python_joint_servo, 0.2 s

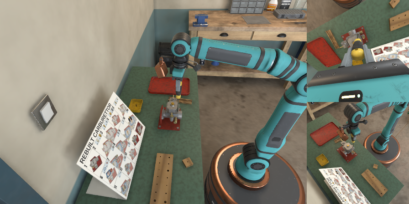R joints -12 -8 90 0 98 6, 555 103 288, 0 -1 -100, -11 99 -1, 31. Camera 338 846 871, 33 -67 -66, -91 -41 -4
arm.servo_j([-0.208, -0.133, 1.569, -0.005, 1.709, 0.098])
arm.gripper.move(0.031)

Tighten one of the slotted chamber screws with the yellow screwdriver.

arm.servo_j([-0.211, -0.133, 1.569, -0.007, 1.707, -0.292])
arm.gripper.move(0.022)
